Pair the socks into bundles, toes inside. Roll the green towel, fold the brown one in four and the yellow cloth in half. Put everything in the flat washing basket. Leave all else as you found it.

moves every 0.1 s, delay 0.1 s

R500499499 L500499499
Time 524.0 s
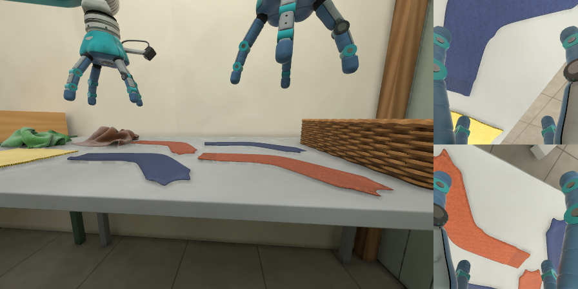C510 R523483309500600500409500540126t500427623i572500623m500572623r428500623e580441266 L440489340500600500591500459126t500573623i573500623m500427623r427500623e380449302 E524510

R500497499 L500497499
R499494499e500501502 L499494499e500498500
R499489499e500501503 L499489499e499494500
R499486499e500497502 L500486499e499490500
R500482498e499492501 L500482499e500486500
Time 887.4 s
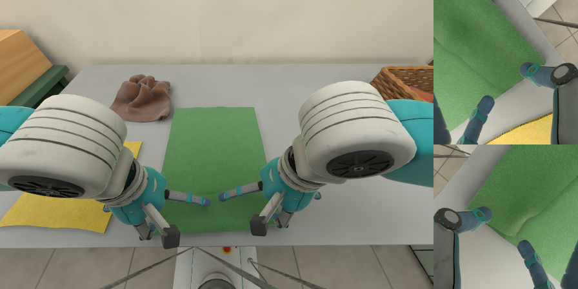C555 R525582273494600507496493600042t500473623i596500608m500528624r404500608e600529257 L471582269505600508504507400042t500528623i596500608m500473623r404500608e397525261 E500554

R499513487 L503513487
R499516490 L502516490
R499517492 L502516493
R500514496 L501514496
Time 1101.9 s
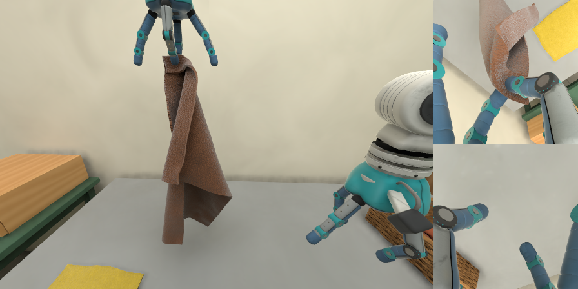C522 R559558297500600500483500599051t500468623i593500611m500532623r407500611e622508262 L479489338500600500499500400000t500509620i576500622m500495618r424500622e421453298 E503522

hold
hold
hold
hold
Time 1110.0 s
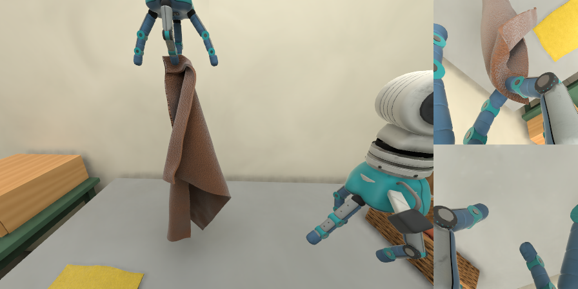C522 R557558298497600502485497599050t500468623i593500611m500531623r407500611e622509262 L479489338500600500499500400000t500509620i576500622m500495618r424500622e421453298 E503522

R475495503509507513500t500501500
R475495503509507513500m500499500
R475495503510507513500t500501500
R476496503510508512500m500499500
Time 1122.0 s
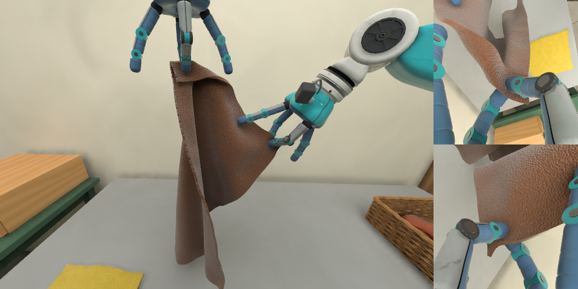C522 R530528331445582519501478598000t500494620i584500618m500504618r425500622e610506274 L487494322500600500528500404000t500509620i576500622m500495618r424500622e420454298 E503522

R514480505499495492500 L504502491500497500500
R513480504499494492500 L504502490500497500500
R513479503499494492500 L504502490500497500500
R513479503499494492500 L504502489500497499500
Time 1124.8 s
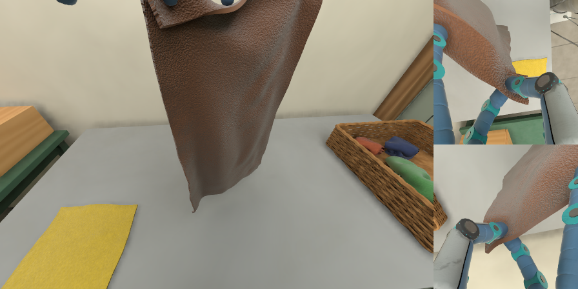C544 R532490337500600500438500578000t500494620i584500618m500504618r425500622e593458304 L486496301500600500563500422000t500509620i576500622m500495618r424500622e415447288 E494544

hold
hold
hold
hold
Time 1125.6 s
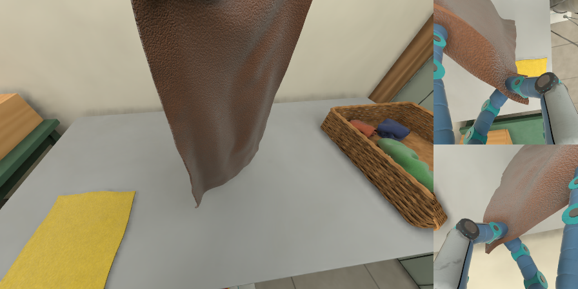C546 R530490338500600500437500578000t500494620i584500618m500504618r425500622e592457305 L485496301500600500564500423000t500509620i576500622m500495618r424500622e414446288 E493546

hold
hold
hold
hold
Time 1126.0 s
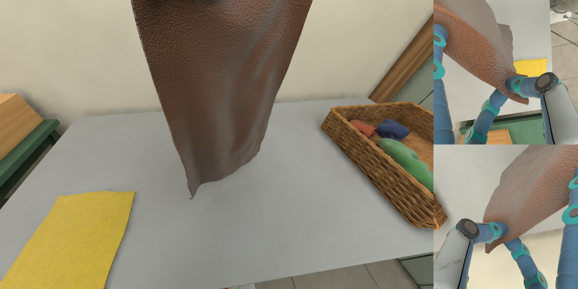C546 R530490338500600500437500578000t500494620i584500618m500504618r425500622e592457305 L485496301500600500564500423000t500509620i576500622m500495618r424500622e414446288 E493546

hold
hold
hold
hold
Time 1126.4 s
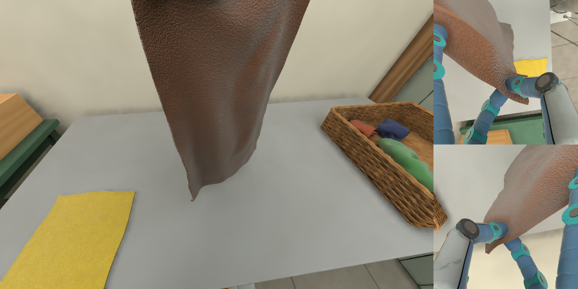C546 R530490338500600500437500578000t500494620i584500618m500504618r425500622e592457305 L485496301500600500564500423000t500509620i576500622m500495618r424500622e414446288 E493546

hold
hold
hold
hold
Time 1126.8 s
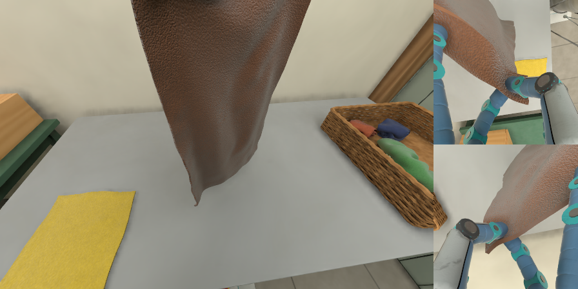C546 R530490338500600500437500578000t500494620i584500618m500504618r425500622e592457305 L485496301500600500564500423000t500509620i576500622m500495618r424500622e414446288 E493546

hold
hold
hold
hold
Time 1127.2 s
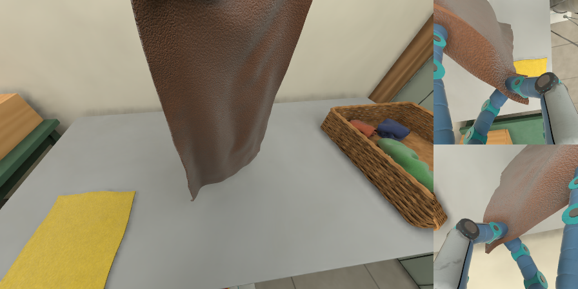C546 R530490338500600500437500578000t500494620i584500618m500504618r425500622e592457305 L485496301500600500564500423000t500509620i576500622m500495618r424500622e414446288 E493546

hold
hold
hold
hold
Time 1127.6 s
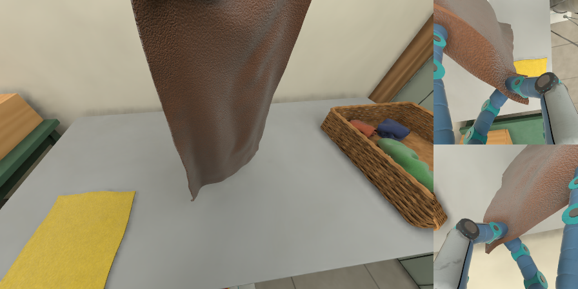C546 R530490338500600500437500578000t500494620i584500618m500504618r425500622e592457305 L485496301500600500564500423000t500509620i576500622m500495618r424500622e414446288 E493546

hold
hold
hold
hold
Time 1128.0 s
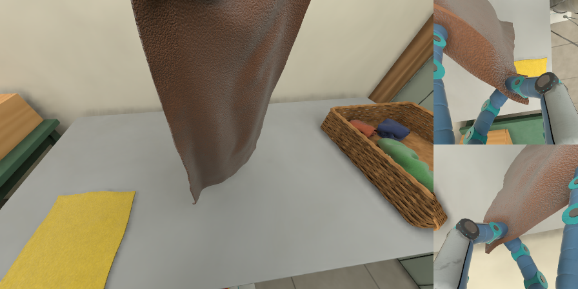C546 R530490338500600500437500578000t500494620i584500618m500504618r425500622e592457305 L485496301500600500564500423000t500509620i576500622m500495618r424500622e414446288 E493546

hold
hold
hold
hold
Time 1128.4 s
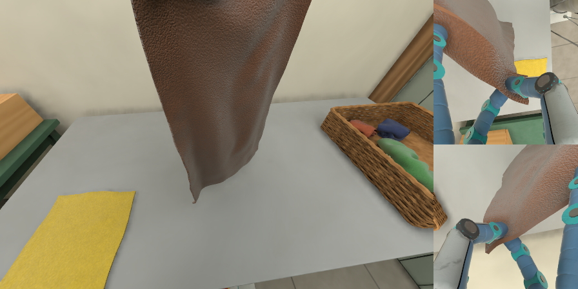C546 R530490338500600500437500578000t500494620i584500618m500504618r425500622e592457305 L485496301500600500564500423000t500509620i576500622m500495618r424500622e414446288 E493546

hold
hold
hold
hold
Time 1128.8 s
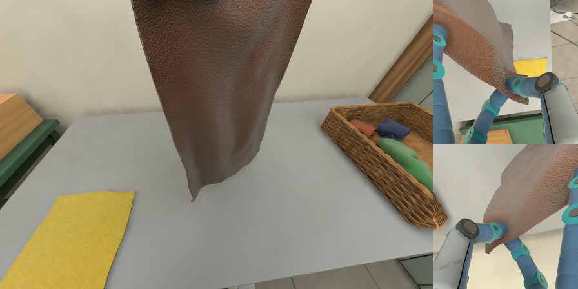C546 R530490338500600500437500578000t500494620i584500618m500504618r425500622e592457305 L485496301500600500564500423000t500509620i576500622m500495618r424500622e414446288 E493546

hold
R509500491e513494495 L509500491
R518501483e526487489 L518502483
R523501480e529485486 L522502480
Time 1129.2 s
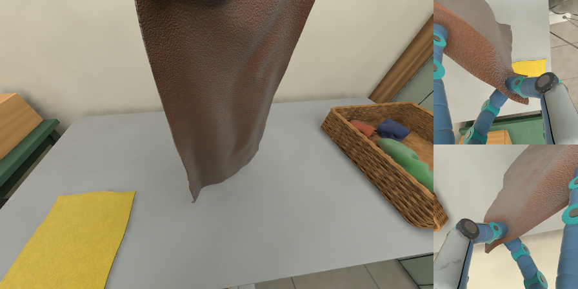C546 R533491336500600500437500578000t500493620i584500618m500504618r425500622e594456304 L487496299500600500564500423000t500509620i576500622m500495618r424500622e416447288 E493546

R521501481e526493487 L521502481
R517501484e520499490 L517502484
R514502487e519500490 L514502487
R514503489500500500500e516501491 L513503488
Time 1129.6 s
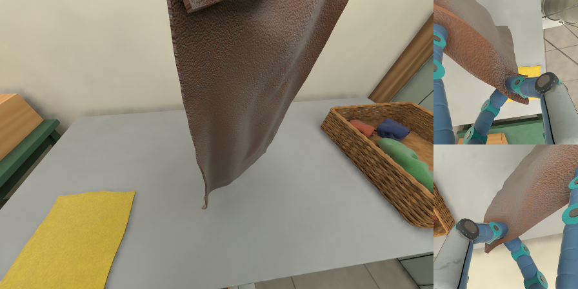C546 R542492328500600500437500578000t500493620i584500618m500504618r425500622e607452298 L496498291500600500564501423000t500509620i576500622m500495618r424500622e424446289 E493546

R513502489 L513503489
R510502491 L510503491
R507503493 L507503493
R504503496 L504504495
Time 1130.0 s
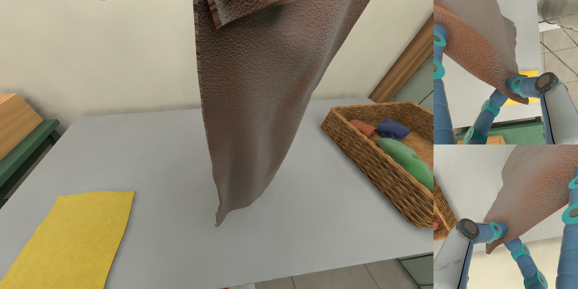C546 R546493325500600500437500578000t500493620i584500618m500504618r425500622e611453296 L500499288499600500564501423000t500509620i576500622m500495618r424500622e428446290 E493546

R503503497 L503504497
R501504499 L501504499
R499504501501500500500 L499504501501500500500
R496504503501500501500 L496504503502500501500
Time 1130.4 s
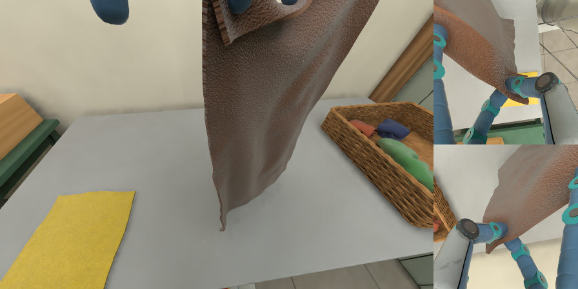C546 R547495325500600500437500578000t500493620i584500618m500504618r425500622e612454295 L501502287500600500564501423000t500509620i576500622m500495618r424500622e429447290 E493546

R495504505501500501500 L494504505
R494505507501500501500 L493505507501500501500
R493505508501500501500 L493505509501500501500
R492505509501500501500 L492505509501500501500
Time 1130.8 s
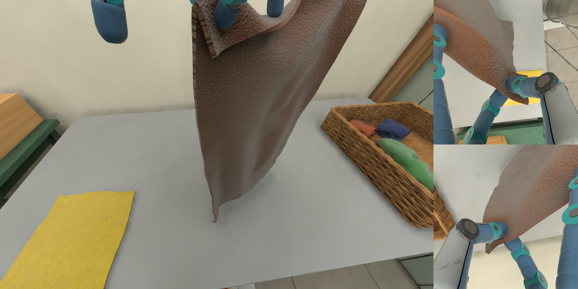C546 R545498328498600502437498578000t500493620i584500618m500504618r425500622e611455296 L499504290498600502563503423000t500509620i576500622m500495618r424500622e428449290 E493546

R492505509502500501500 L491505509501500501500
R492506509 L491506509501500501500
R492506509502500501500 L492506509502500501500
R492506509502500502500 L492506509502500501500
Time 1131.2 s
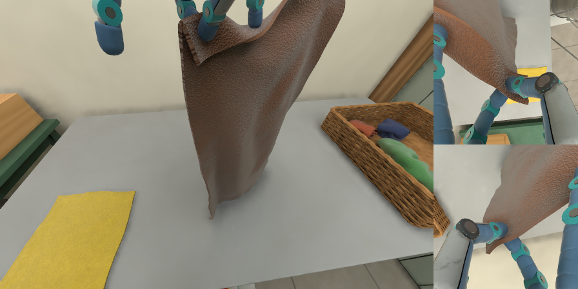C546 R541501333497600504437495578000t500494620i584500618m500504618r425500622e607458299 L495508295497600504563505423000t500509620i576500622m500495618r424500622e424451290 E493546

R492506509502500502500 L492506509503500502500
R492507509503500502500 L492507509503500502500
R492507509503500502500 L491507509503500502500
R491507510503500502500 L491507510503500502500
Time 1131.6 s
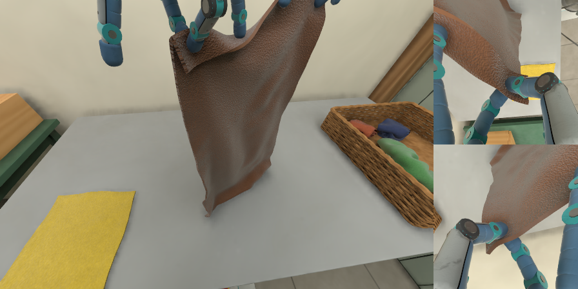C546 R537505337494600508437490577000t500494620i584500618m500504618r425500622e605460300 L491511300494599508563510423000t500509620i576500622m500495618r424500622e422452290 E493546

R490507510503500502500 L491507510503500503500
R491508510503500502500 L490508510503500503500
R491508511503500503500 L490508510503500502500
R490509511503500503500 L490509511503500502500
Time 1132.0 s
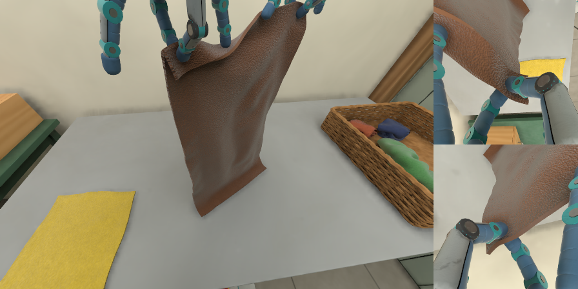C546 R533509342491599511438486577000t500494620i584500618m500504618r425500622e602462302 L487515304491599512563515423000t500509620i576500622m500495618r424500622e421453290 E493546

R490509511503500502500 L490509512503500502500
R490509511503500502500 L490509511503500502500
R490510511503500502500 L489510511503500503500
R490511511504499502500 L490510511503500503500
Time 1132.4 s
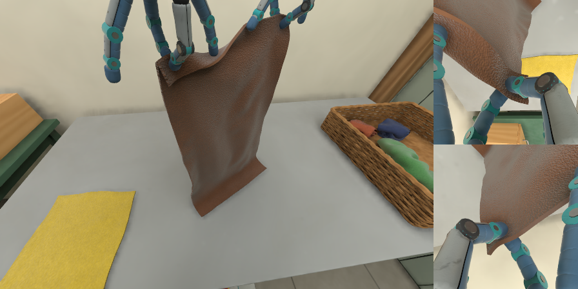C546 R529513347487598515438481576000t500494620i584500618m500504618r425500622e599465303 L483519310488598516562520424000t500509620i576500622m500495618r424500622e419455290 E493546

R491511512504500503500 L490511511503500503500
R490511512503500503500 L490511511503500502500
R490511512503500502500 L490512512503500502500e498503500
R489512511504500502500 L489513512504500503500
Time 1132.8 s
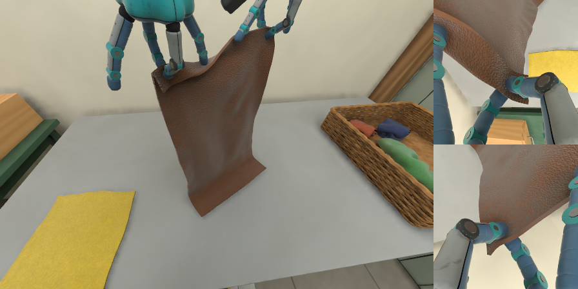C546 R523520354484597520439474575000t500494620i584500618m500504618r425500622e594470305 L477526316484597520561526425000t500509620i576500622m500495618r424500622e417457290 E493546

R490513511504500503500 L489512512504500503500
R490514511503500503500 L490513511503500502500
R490513512504500503500 L489514512503500503500
R489514513504500503500 L488514512504500503500
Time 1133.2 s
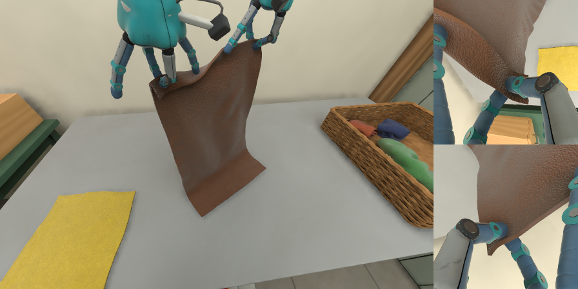C546 R519526359480595525440468573000t500494620i584500618m500504618r425500622e590475306 L473532322479595525560532427000t500509620i576500622m500495618r424500622e417460290 E493546

R489515513503500503500 L489514512504500502500
R490515512503500502500 L489515512503500502500
R489515512504500502500 L489516512503500503500
R489516512504500503500 L489516513504500503500
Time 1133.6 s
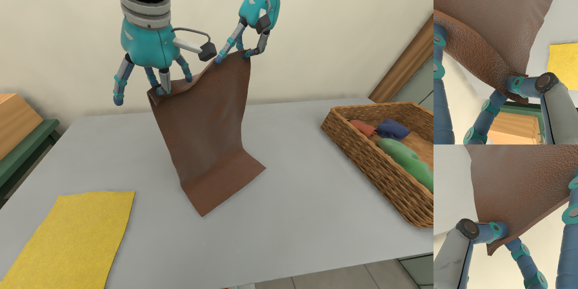C546 R514533365476593529441462572000t500494620i584500618m500504618r425500622e585480306 L468539328476593529559538429000t500508620i576500622m500495618r424500622e416465290 E493546

R489517513504500503500 L489516513504500503500
R489517513503500503500 L488517513503500503500
R489517513503500502500 L488517513503500502500
R489517513504500502500 L488518513503500502500e503508500
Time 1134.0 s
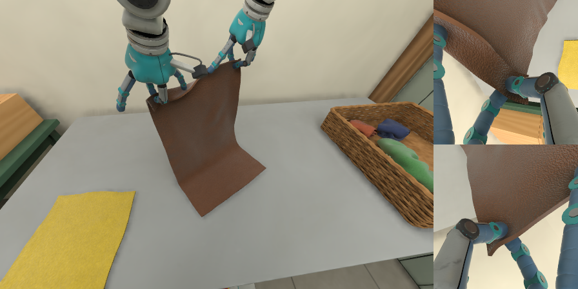C546 R509540371473591533443458570000t500494620i584500618m500504618r425500622e580484306 L463546334473590533557543430000t500508620i576500622m500495618r424500622e417468290 E493546

R488518513504500503500 L488518513504500503500e504510500
R489519513504500503500 L488518513504500503500e502513499
R489520513503500503500 L488519513503500503500e503515499
R488519514503500502500 L488519514503500503500m500523481e505514499
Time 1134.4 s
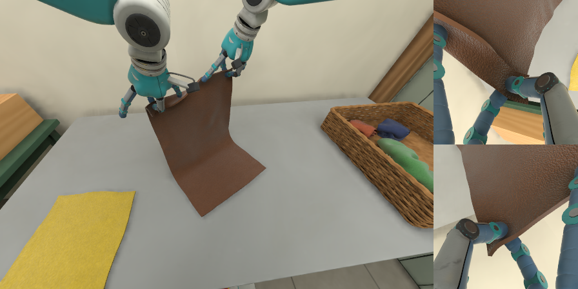C546 R504549377469588537445452568000t500494620i584500618m500504618r425500622e571489305 L458555340469588537556548433000t500508620i576500622m500495618r424500622e417473290 E493546

R488519514504500502500 L488519513503500502500
R490514511503500502500 L490515510503500502500
R493510507502500502500 L493510507
R495507506 L495508505502501501500t500483488
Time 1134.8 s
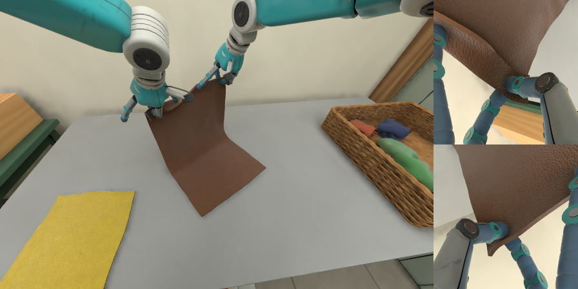C546 R499557383466585541446447566000t500494620i584500618m500504618r425500622e556493303 L453563346466585541554553435000t500508620i576500622m500495618r424500622e420480289 E493546

R495507506502500501500 L495508505502500501500
R496507502e458494489 L495507504502500501500
R498505499e473494492
L500499500
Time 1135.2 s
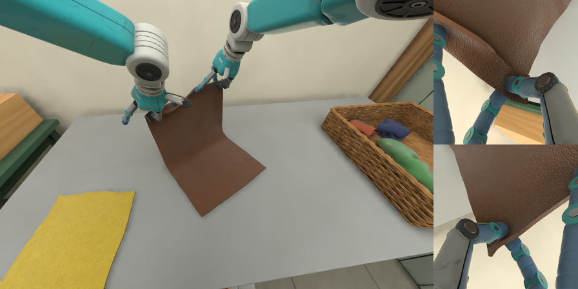C546 R497560385465584542447445565000t500494620i584500618m500504618r425500622e542492299 L451567348465584543553555436000t500508620i576500622m500495618r424500622e421483289 E493546

R502499499500501500500
hold
R500498499
hold
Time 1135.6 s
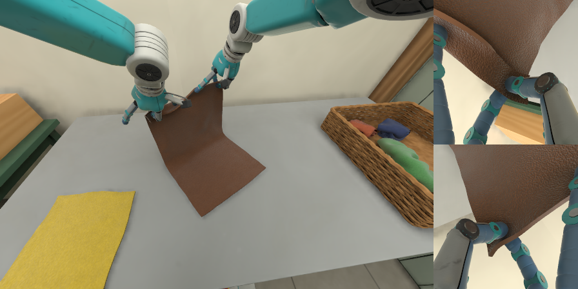C546 R497561385465584542447446565000t500494620i584500618m500504618r425500622e541492299 L451566348465584543553555436000t500508620i576500622m500495618r424500622e420482289 E493546

Re495498499
hold
hold
hold
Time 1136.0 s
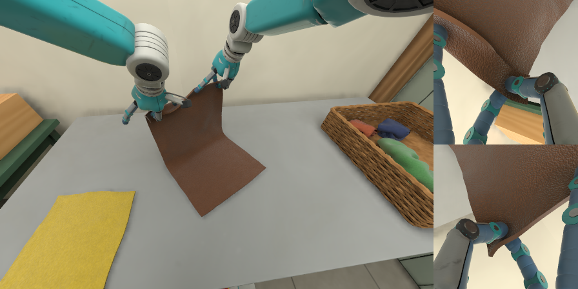C546 R497560385466584542447445565000t500494620i584500618m500504618r425500622e540491299 L451566348466584543553555436000t500508620i576500622m500495618r424500622e421482289 E493546

hold
hold
hold
hold
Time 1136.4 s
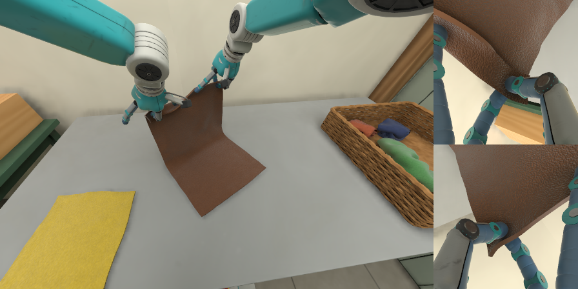C546 R497560385466584542447446565000t500494620i584500618m500504618r425500622e540491299 L451566348466584543553555436000t500508620i576500622m500495618r424500622e420482289 E493546

hold
hold
hold
hold
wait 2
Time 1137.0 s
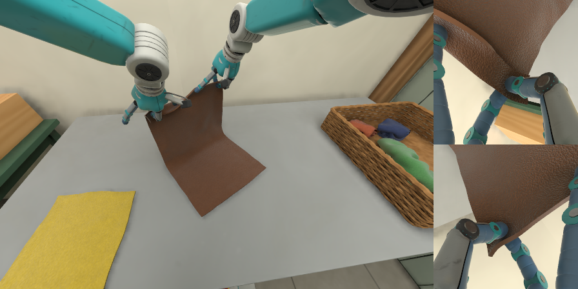C546 R497560385466584542447446565000t500494620i584500618m500504618r425500622e540491299 L451566348466584543553555436000t500508620i576500622m500495618r424500622e420482289 E493546

hold
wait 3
R503496501501500500500e524510505 L503499496498500499500
R506499495e549520509 L505500493497500498500
R510504488 L507501492497500498500
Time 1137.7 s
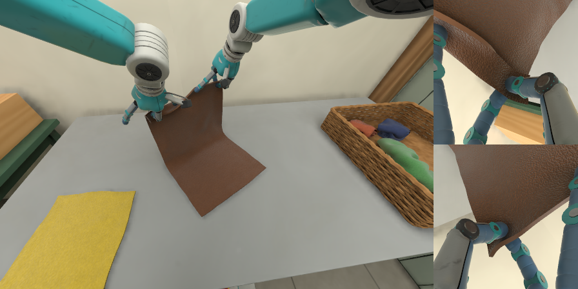C546 R498560386466584543447445565000t500494620i584500618m500504618r425500622e544492300 L452566348466584542554554435000t500508620i576500622m500495618r424500622e421482289 E493546

R509505487 L507501492497500498500
R508502488 L507502491497500497500
R511503485 L508504488495500496500
R516506484501500501500 L512505486494500495500
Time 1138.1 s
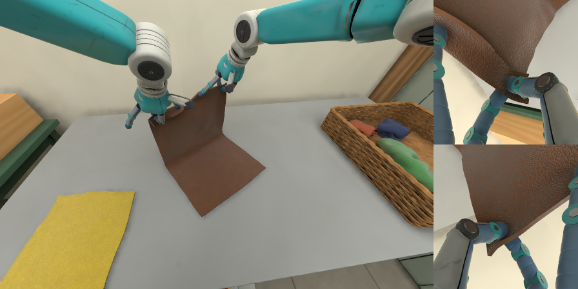C546 R501562381466584543447445565000t500494620i584500618m500504618r425500622e561499301 L455568345469587538555549432000t500508620i576500622m500495618r424500622e420483289 E493546

R517507483 L514506485494500495500
R515507483 L512507485494500495500
R513507483 L510507486493500495500
R513507484501500501500 L510506487493500495500
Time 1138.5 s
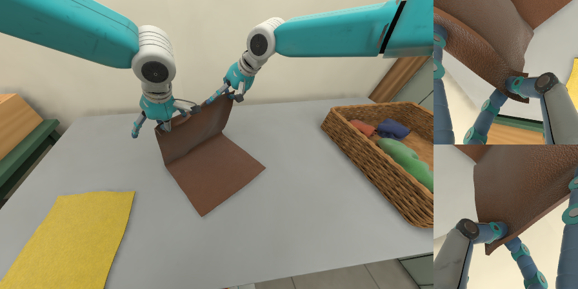C546 R509566374465583544448444564000t500494620i584500618m500504618r425500622e577505299 L461571338477593528559537428000t500508620i576500622m500495618r424500622e420486288 E493546

R514508485 L511507487494500495500
R514509486 L511508487494500495500
R512509486 L509508487494500495500
R511509486 L508508488494500496500
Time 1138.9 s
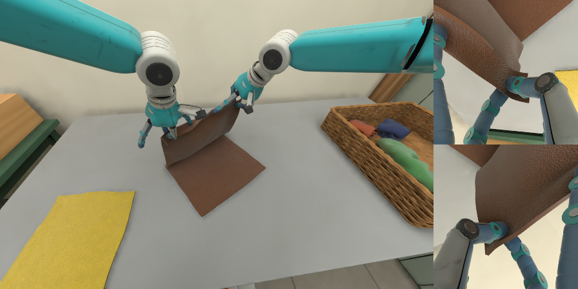C546 R514570368464582544448443564000t500494620i584500618m500504618r425500622e584507296 L465575333483596520561526425000t500508620i576500622m500495618r424500622e420488288 E493546

R511509486 L509509488495500496500
R511510486501500501500 L510509488496500497500e505506499
R511511486 L509510488496500497500
R511512487500500500500 L508511489497500497500
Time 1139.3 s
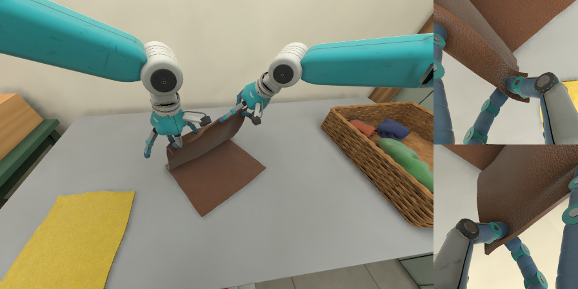C546 R519575362464582545449442564000t500494620i584500618m500504618r425500622e592511291 L470580327489599512562516423000t500509620i576500621m500495618r424500622e422492287 E493546

R510513487 L508512488497500497500
R509513487 L507512489497500497500
R509514488 L507512489496500497500
R509513488 L507512490496500497500
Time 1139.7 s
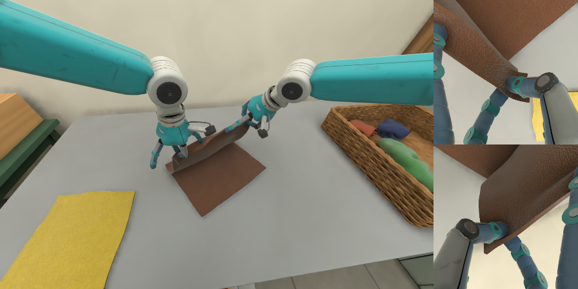C546 R523581357464582545448443564000t500494620i584500618m500504618r425500622e595514288 L473585323494599508563510423000t500509620i576500621m500495618r424500622e423496285 E493546

R509513488 L507513490496500497500
R508513489 L507512491497500497500
R507513490 L505511492497500498500
R507512491 L505510492497500498500t500482487
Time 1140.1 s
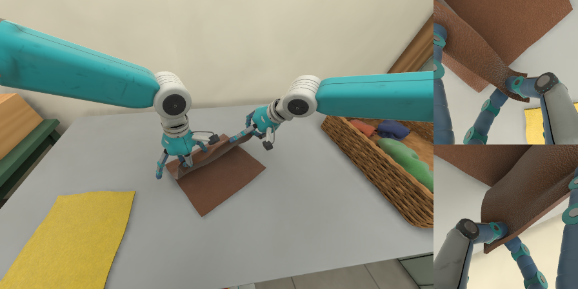C546 R527588352464582545449443564000t500494620i584500618m500504618r425500622e597518283 L476591319498600502563502422000t500509620i576500621m500495618r424500622e425502283 E493546

R507512491 L505510492497500497500
R507511491 L505510492497500497500
R507511491 L505509493497500498500
R506511492 L504509493497500498500
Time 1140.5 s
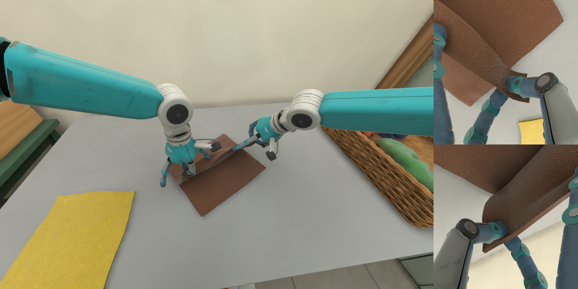C546 R529593349464582545449443564000t500494620i584500618m500504618r425500622e599520281 L478595316502600498563497422000t500509620i576500621m500495618r424500622e427505281 E493546

R506512492 L504509493497500497500
R506511492 L504510494497500497500
R506510492 L504510494497500498500
R506510492 L504508494497500498500
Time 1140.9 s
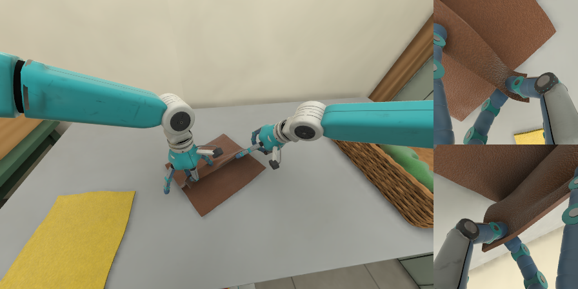C546 R532598346464582545449443564000t500494620i584500618m500504618r425500622e599522278 L480600314506600493562491422000t500509620i576500621m500495618r424500622e429508279 E493546

R505510493 L503508494497500497500
R504510493 L503509495497500497500
R505511494 L503509495497500498500
R505510494m500477482 L503508495497500498500
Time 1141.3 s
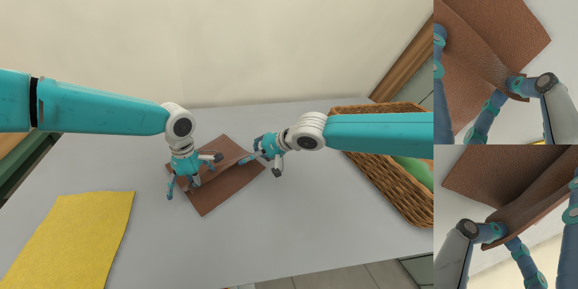C546 R534604343464582545449443564000t500494620i584500618m500504618r425500622e600525275 L482605312510599488562484423000t500509620i576500621m500495618r424500622e433513276 E493546

R504510495 L502507496496499498500
R503507496 L501505497497499498500
Rt500518487 L500502498499500499500
R501499499m500477481
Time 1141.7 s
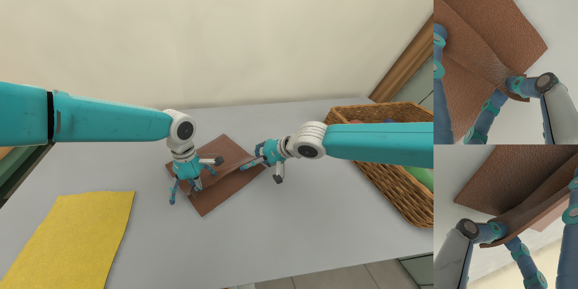C546 R536608341464582545449443564000t500493620i584500618m500504618r425500622e599526274 L483608310513598483561479424000t500509620i576500621m500495618r424500622e436515275 E493546

L500499500
hold
hold
hold
